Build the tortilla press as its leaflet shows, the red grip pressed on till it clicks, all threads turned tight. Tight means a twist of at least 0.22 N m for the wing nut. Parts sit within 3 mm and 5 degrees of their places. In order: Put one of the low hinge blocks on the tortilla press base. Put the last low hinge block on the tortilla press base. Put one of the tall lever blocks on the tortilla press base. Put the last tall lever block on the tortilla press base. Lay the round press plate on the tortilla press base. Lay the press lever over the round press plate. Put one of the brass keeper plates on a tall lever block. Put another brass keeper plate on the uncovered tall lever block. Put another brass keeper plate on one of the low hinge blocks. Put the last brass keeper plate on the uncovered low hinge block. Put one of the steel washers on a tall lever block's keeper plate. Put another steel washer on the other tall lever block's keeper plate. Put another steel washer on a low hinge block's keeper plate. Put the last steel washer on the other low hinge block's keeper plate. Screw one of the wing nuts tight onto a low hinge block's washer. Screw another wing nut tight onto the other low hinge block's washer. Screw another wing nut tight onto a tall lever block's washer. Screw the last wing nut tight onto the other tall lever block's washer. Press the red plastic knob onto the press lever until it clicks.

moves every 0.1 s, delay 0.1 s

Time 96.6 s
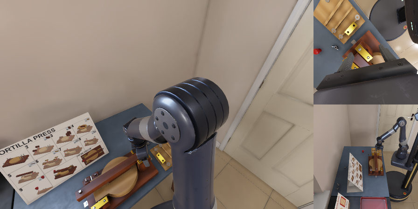C538 R490650339517598503523499403078e514531291

R533527530502479497500
R528535526502482497500
R521539519502487498500
R513539511502492499500
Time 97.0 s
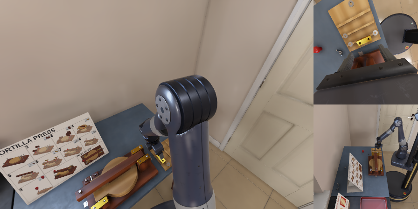C538 R504661352519597511552499414078e513535303

R506532505501496499500
R502521501
R501510500501499500500
hold
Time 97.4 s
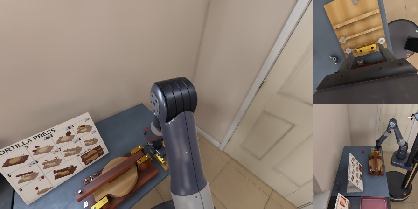C538 R508674356520597513558499419078e510541315

hold
hold
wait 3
R500507499
R499514499500500501500
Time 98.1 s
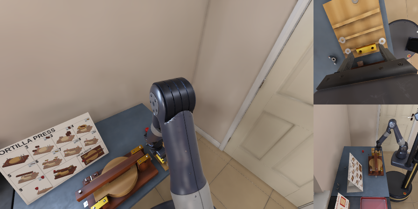C538 R508676356520597514559500419078e510542315

R499516499
R499515499
R500511499
R500507499
